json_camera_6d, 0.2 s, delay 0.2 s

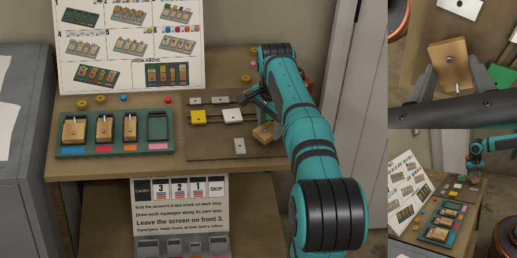R 196 0 1686, 1 72 69, -61 -54 58, 48. Camera 1211, -1 -73 -69
{"arm": {"position": [0.196, 0.000, 1.686], "rotation": [-0.792, 0.428, -0.436, -0.610, -0.540, 0.579], "gripper": 0.048}}

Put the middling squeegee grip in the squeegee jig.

{"arm": {"position": [0.066, -0.023, 1.685], "rotation": [-0.463, 0.611, -0.642, -0.886, -0.319, 0.335], "gripper": 0.038}}
